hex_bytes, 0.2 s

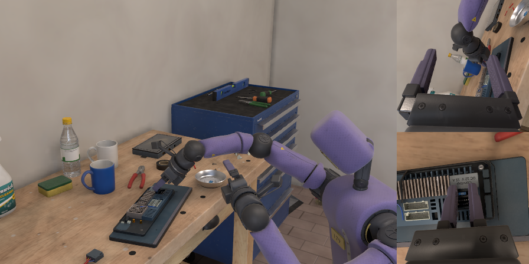R -125 586 1184, -65 74 18, 27 0 96, 14. L 86 464 1002, -27 -16 95, 18 96 21, 68. Camera 1518, 0 32 95, 100 -1 0

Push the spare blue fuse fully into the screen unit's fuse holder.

80D7F57DA800800800CBA8067FF801800800800018
